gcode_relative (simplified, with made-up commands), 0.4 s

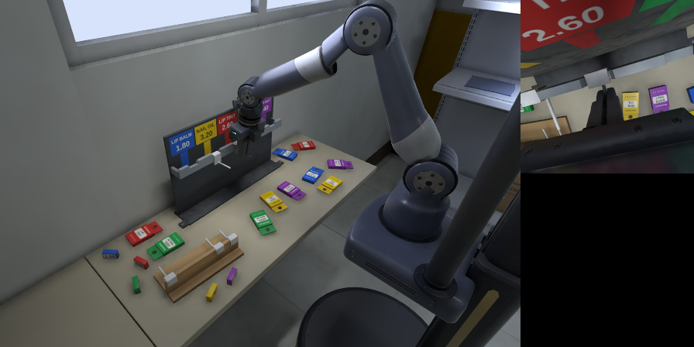R 567 138 179, 18 0 -98, 1 -100 0, 4. Base. Camera -53 747 737, 54 -60 -59, -73 -68 2

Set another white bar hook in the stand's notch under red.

G91 G1 X0.6 Y-0.6 Z-0.9 A0.0 B0.0 C0.0 S27.6
